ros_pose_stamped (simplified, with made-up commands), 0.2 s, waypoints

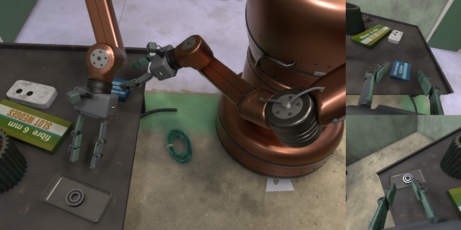R 684 -419 132, 68 9 -73, 13 -99 0, 50. L 350 -495 107, 18 -80 -57, -97 -23 1, 92. Camera 951 -13 861, -54 -29 -79, -47 88 0
right_pose: {position: {x: 0.6843, y: -0.4188, z: 0.1319}, orientation: {x: -0.928, y: -0.059, z: -0.366, w: 0.023}}
right_gripper: {position: 0.0498}
left_pose: {position: {x: 0.3495, y: -0.4946, z: 0.1071}, orientation: {x: 0.697, y: -0.547, z: 0.360, w: 0.292}}
left_gripper: {position: 0.0920}

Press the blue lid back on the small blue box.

right_pose: {position: {x: 0.6842, y: -0.4189, z: 0.1318}, orientation: {x: -0.929, y: -0.059, z: -0.366, w: 0.023}}
left_pose: {position: {x: 0.3449, y: -0.4771, z: 0.1245}, orientation: {x: 0.697, y: -0.547, z: 0.360, w: 0.291}}
